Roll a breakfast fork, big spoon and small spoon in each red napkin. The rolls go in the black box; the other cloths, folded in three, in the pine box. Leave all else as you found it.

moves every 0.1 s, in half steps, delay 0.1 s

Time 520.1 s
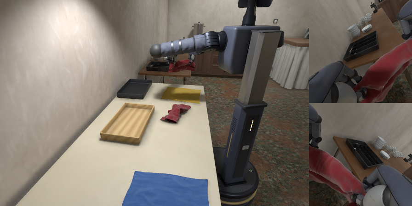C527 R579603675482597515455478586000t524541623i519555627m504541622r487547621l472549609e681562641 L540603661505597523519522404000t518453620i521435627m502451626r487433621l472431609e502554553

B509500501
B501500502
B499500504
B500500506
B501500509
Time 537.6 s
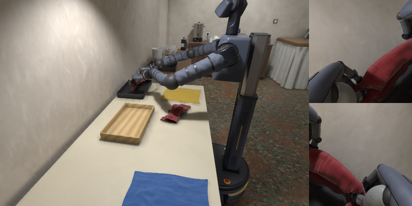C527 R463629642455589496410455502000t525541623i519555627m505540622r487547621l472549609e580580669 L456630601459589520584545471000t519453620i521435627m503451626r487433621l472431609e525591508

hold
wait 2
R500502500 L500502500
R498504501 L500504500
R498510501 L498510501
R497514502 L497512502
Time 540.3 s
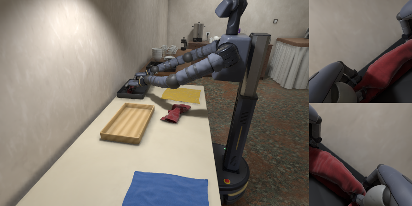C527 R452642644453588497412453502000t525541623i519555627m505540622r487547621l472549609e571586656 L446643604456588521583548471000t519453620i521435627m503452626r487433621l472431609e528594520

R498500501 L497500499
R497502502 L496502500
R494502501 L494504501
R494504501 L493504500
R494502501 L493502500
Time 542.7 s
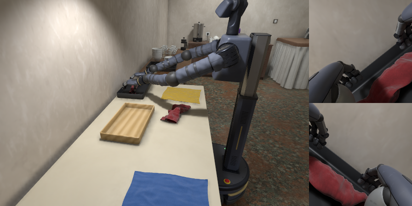C527 R451643645456590496410456502052t515513624i521582626m504578626r487579622l472583610e567581654 L444642604460589520585545471068t513499622i521416625m504416625r488418622l472415609e527591522

R500502500499500494500t499493499 L503512501499500494500t501507499
R500502500499500494500 L503512501499500494500t501505500
R499500498500500496500 L504510500499500494500t502500500
R500500500500500496500 L503508501500500496500
R500500500499500494500t500499501 L503506501500500496500t501500500
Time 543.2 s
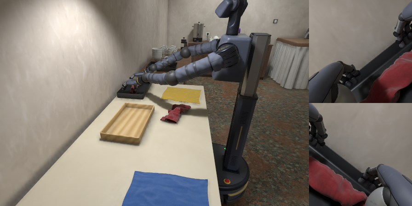C527 R451643644461592495408461503061t514507623i521584625m504583625r488583622l472586609e565576653 L444642604465592518587539471067t515499622i521417625m504417625r487417622l472414609e527589522

R500498500499500494500 L504504502500502496500
R499498498499498494500t501500501 L502502503500502496500t501500500
R500498500500500496500t501502500 L501500502500500496500t501500500
R501496497500500496500t501503500 L501498502500500496500
R503500501499500494500 L503498501500500496500t500499500
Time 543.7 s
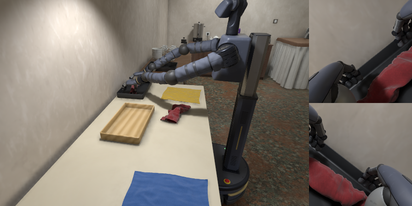C527 R452643644465594494406465503060t515508624i521584625m504583625r488583622l472586609e561568651 L445643604469594518589535470065t515497622i521417625m504417625r487417622l472414609e526588523

L503498501500500496500t500495501
R500496500t500501500 L502498499t500493502
Lt500493502
Lt500496502
hold
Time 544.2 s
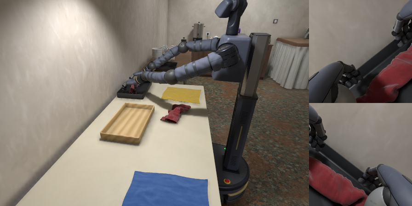C527 R452642644467594493405467503058t515510624i521584625m504583625r488583622l472586609e558563648 L445642604472594518590532470059t516491624i521417625m504417625r487417622l472414609e526588523

hold
hold
L500500500
hold
hold
hold
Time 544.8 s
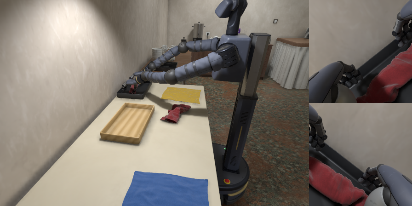C527 R452642644467594494405468503058t515510624i521584625m504583625r488583622l472586609e558563648 L445642604472594517590532470058t516490625i521417625m504417625r487417622l472414609e526588523

hold
Re492488486
hold
R500494500 L500498500
R503496501501500497500 L502496499
R501488502 L502488499499500498500
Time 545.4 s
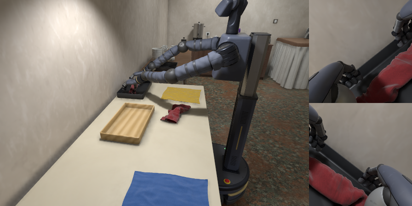C527 R452642644467594493405468503058t515510624i521584625m504583625r488583622l473586609e557562646 L445642604472594518590532470058t516490625i521417625m504417625r487417622l472414609e526587523

R501482497 L502482499
R503480498 L502478499
R504478500499500498500 L504478500
R504476500 L504476500501500497500
R503474498499500498500e509482518 L503474498500500496500
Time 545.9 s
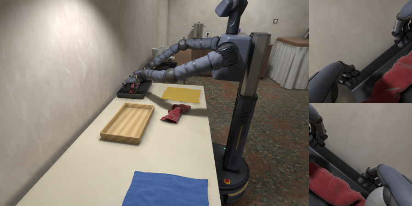C527 R453638644469595494405469503058t515510624i521584625m504583625r488583622l473586609e558558648 L446638604472595517590532470058t516490625i521417625m504417625r487417622l472414609e525586521

R507468496499500494500e518492534 L504466495499500494500
R509460495499500491500 L509460495499500494500e485482483
R510452494498498489500e519486531 L510452494498500492500
R513448490497498490500e518482529 L513450494498500489500
R514452492497500490500e517484525 L512454493498500489500
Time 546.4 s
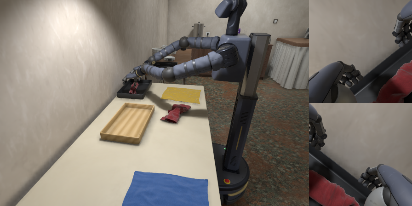C527 R454628643474596493403474503058t515510624i521584625m504583625r488583622l473586609e561553655 L448628603478596516592527470058t516490625i521417625m504417625r487417622l472414609e522582517

R510456494499500491500 L509456492499500491500
R509468495500500493500 L509466495499500494500
R505478497500500496500 L505478497499500494500
hold
R500498500 L500496500
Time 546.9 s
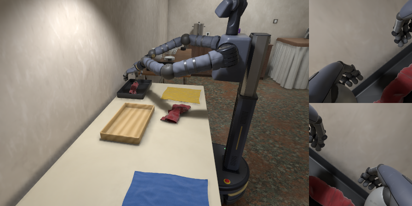C527 R457619642481598492402481504058t515510624i521584625m504583625r488583622l473586609e564549658 L450619601485598515593519469058t516490625i521417625m504417625r487417622l472414609e520577515

hold
hold
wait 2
R500496500 L500496500
R500482500e500484500 L500484500e499482498
R500464500e501466502 L500464500e499466498
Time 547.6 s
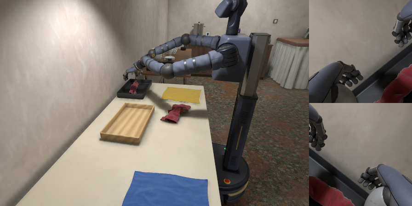C527 R457618642481598491402481504058t515510624i521584625m504583625r488583622l473586609e564549659 L450618601485598515593519469058t516490625i521417625m504417625r487417622l472414609e520576515

R502450499e501456502 L502450499e499456498
R503450498e501456502 L502452499e500456500
R500454500e500456500 L500456500e500458500
R500462500e499462498 L500462500e500462500
R500468500e499466498 L500468500e500464500
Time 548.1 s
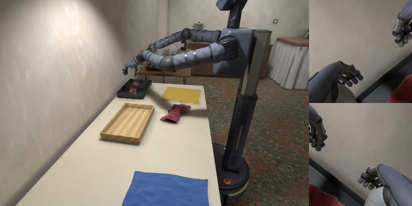C527 R457606642481598491402481504058t515510624i521584625m504583625r488583622l473586609e564538659 L450606601485598515593519469058t516490625i521417625m504417625r487417622l472414609e519566515

R500478500e498472497 L500478500e503470501
hold
hold
hold
hold
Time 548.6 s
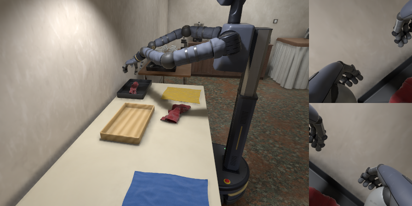C527 R457602642481598491402481504058t515510624i521584625m504583625r488583622l473586609e564532658 L451602601485598515593519469058t516490625i521417625m504417625r487417622l472414609e520560515

hold
R508500490499500498500t500492500i500508500m500508500r500509500l500507499 L507498489t499509500i500492500m500491500r500491500l500492498
R517502478t500484500i500516500m500517500r500517500l500514496e506488506 L513500478499502498500t499515500i500485500m500485500r500486500l500487496
R532504460500502496500t500483500i500516501m500517500r500517499l500513495e508482509 L523506461498502497500r500487500
R543506444499504494500l500508496e510486513 L532506448499504494500
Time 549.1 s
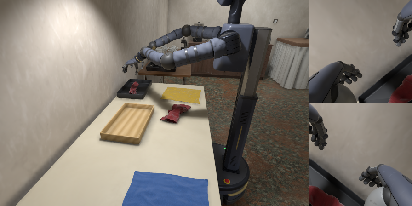C527 R459602639482598491402482504081t515499625i521595625m504595626r488596622l472596607e565531659 L452602598486598515593518469079t515500625i521406626m504406626r487406622l472404607e519561512

R549508433499504494500i500503500e514494515 L539510437499504494500r500497500
R551506430499504494500 L540506431499504494500
R553508429498504492500 L544508429498504492500
R554508430498504492500 L544508429499504491500
R554508430498502492500 L542510430499504491500
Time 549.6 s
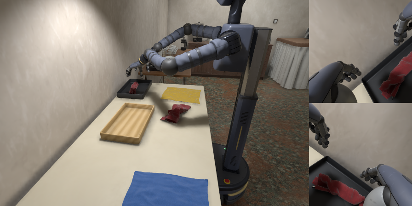C527 R473605621487599490401488508095t515492624i521601626m504602626r488602621l473599605e567529662 L463605581492599513593512465087t514505625i521402625m504402625r487401622l472401605e520564493

R554510430498502492500e497494495 L543510432498504492500
R553510429498504492500e490494487 L543508432498504492500
R553508429498504492500 L542508430498504492500
R553510429498504492500 L541508429498504492500
R554510430499504491500 L542510430498504492500e526486431
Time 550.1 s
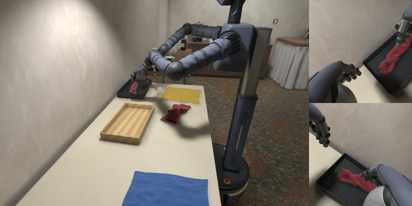C527 R487607602493599488401495511095t515492624i521601625m504602626r488602621l473599605e566528660 L474607562499599512592506462087t514505625i521402625m504402625r487401622l472401605e525564473

R552510431500502493500 L543508432498504492500
R552508431499502494500e481498472 L543510432498504492500
R553510433499504494500 L542512435498504492500
R552514436500504496500 L543514436499504494500
R553518440498504497500 L544516441
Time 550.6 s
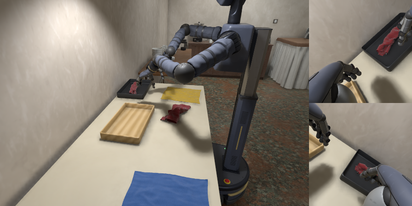C527 R501610584499599488401501515095t515492624i521601625m504602626r488602621l473599605e561529654 L486610544505599510591499459087t514505625i521402625m504402625r487401622l472401605e534561455

R552520443 L544518445501504497500
R551518446500502500500e479518461 L545518447
R550520444500504500500e478516460 L545520447500504500500
R550520444e478518455 L545522447500504500500
R550520444500504500500 L545520447500504500500
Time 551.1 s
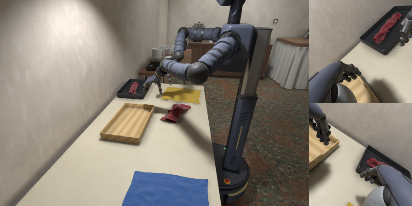C527 R515615569499599487402501518095t515492624i521601625m504602626r488602621l473599605e556535645 L498615530506599510590499456087t514505625i521402625m504402625r487401622l472401605e546557440

R553520445 L545520447499504498500
R551520446500504500500 L543520448499504498500
R551520446e484526442 L543520448500504500500
R550520444500504500500e485528441 L545520447500504500500
R550520444e494554448 L547522446500504500500
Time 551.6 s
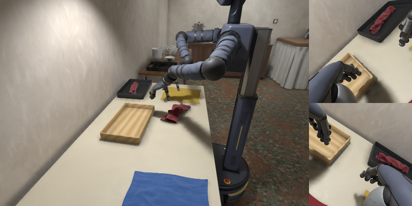C527 R528620554498599487402501521095t515492624i521601625m504602626r488602621l473599605e551542632 L510620515507599510588499453087t514505625i521402625m504402625r487401622l472401605e559549429

R551520446500504500500e504580456 L545522447500504500500
R551520448e511590461 L543520451
R548522452500502500500e518590461 L540522457499502498500
R542524461500502500500e522580466 L535524465
R534526468e523568472 L530526473500502500500
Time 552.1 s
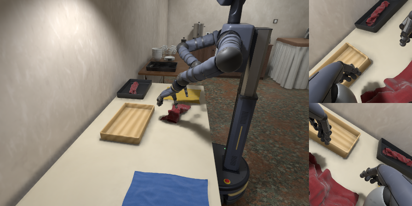C527 R542626540498599488403501524095t515492624i521601625m504602626r488602621l473599605e552561619 L521626503508599510587498450087t514505625i521402625m504402625r487401622l472401605e570539423

R529530478e524560481 L525528480
R523528484e525554487 L521526488
R517520490e522542494 L514520492
R510512494e517528497 L510512494
R505506497
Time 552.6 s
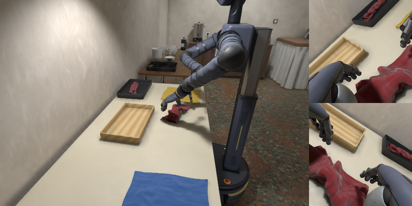C527 R548632535498599488403501524095t515492624i521601625m504602626r488602621l473599605e558576614 L527632498507599510586498450087t514505625i521402625m504402625r487401622l472401605e572536423

hold
hold
hold
R501504502499500498500e505510504 L498504501499500498500
R499510503500500496500e511518507 L497510499500500496500
R497516502498500492500e516524511 L497516499499500494500
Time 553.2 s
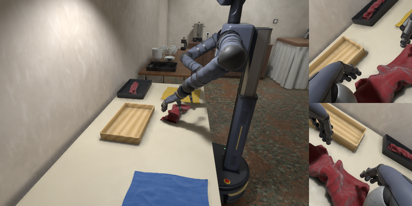C527 R548633535498599487403502525095t515492624i521601625m504602626r488602621l473599605e560579614 L527633498508599509586498450087t514505625i521402625m504402625r487401622l472401605e572537423

R495522503495500491500e517522513 L496520500498500492500
R496526505495500491500e518524515 L495524499495500491500
R495526503498500492500e519524512 L495526499495500491500
R497524502499500494500e519524508 L495524499498500492500
R498520501498500497500e519522508 L497520499
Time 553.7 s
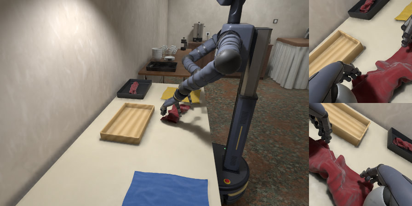C527 R548639536506599485403510524095t515492624i521601625m504602626r488602621l473599605e564585618 L526639497515599506586490450087t514505625i521402625m504402625r487401622l472401605e569541424

R500516500e518520506 L500516500499500498500
R500514500499500498500e517520501 L500514500
R499514503e517518501 L500514500
R501514502e517518501 L500514500
R500514500e516518500 L500512500
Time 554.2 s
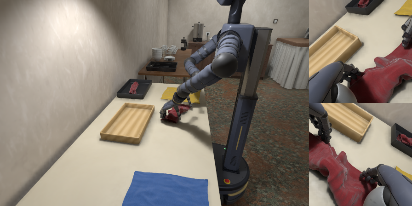C527 R547643536508598484404512524095t515492624i521601625m504602626r488602621l473599605e569590619 L526643497517598506586488450087t514505625i521402625m504402625r487401622l472401605e567544425

R500512500e516518500 L500512500
R500508500e516516500 L500510500
R500506500e515514498 L501506502
Re509510499
Lm501499500
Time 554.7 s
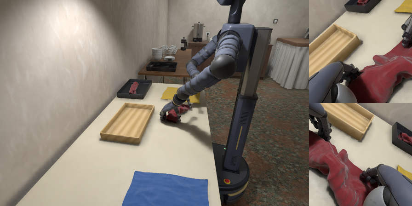C527 R547646536508598484404512524095t515492624i521601625m504601625r488602621l473599605e573595619 L526646497517598506586488450087t514505625i521402625m504402625r487401622l472401605e566546425

hold
hold
L500502500
R497504502
R494504506499498498500 L499502498m500499500
R491504508499496498500m501502500 L497502499499498498500
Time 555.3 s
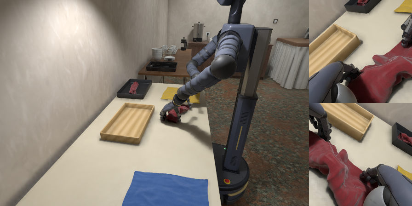C527 R547646536507598484404511524094t515492624i521601625m504600625r488602621l473599605e573595619 L526646497517598506586489450088t514505625i521402625m504402625r487401622l472401605e566546425

R489504509m500503500
R486504508499496498500 L496502500500496500500
R486504508m500503500 L496502500500496500500
R487504510501496497500m499504500 L495502499499496498500m499499501
R489504509501496497500 L495502499499496498500
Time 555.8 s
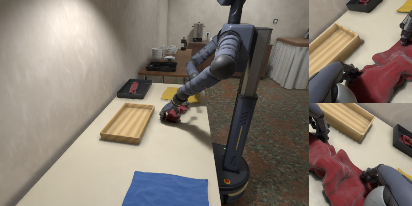C527 R544646538508598484403511521094t515492624i521601625m505600625r488602621l473599605e573594621 L525646497517598506587488452088t514505625i521402625m505402625r487401622l472401605e566546426

R487504510499496498500 L493502500500494500500
R487504510499496498500 L495502499m499498500
R487504510 L495502499499496498500m499498500
R486504508502496499500 L495502499499494498500m499498500
R488504507 L495502499
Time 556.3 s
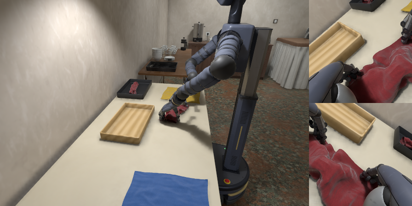C527 R541646540509598484402511517095t515492624i521601625m504602625r488602621l473599605e572593624 L524646497516598507589488456088t514505625i521402625m504402625r487401622l472401605e566547426

R489504509499496498500 L495502499500496500500
R487504510499496498500 L495502499500496500500
R487504510499496498500m499503501 L496502500499496498500
R487504510499496498500 L496502500499496498500
R487504510501496497500e492488510
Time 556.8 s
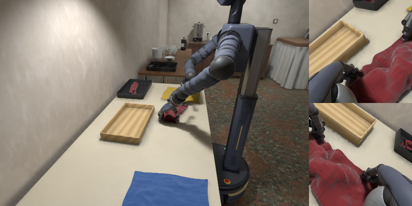C527 R538646542509598484402511513095t515492624i521601625m504602625r488602621l473599605e571591626 L523646497516598507591488459088t514505625i521402625m504401625r487401622l472401605e566547426

R488504507501496497500 L497502499
R491504505 L497502499502498499500
R494504506m500502500
hold
Rm500502499 Lm500499500
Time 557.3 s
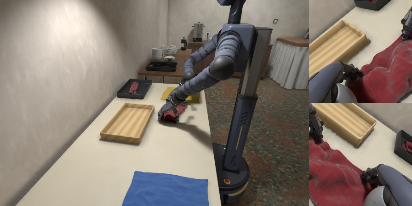C527 R536646543509598485401511511095t515492624i521601625m504602626r488602621l473599605e570590628 L522646497516598509591489460088t514505625i521402625m504401625r487401622l472401605e566547426

L497502499499500498500
hold
Rm499501500
L500502500
R498504501
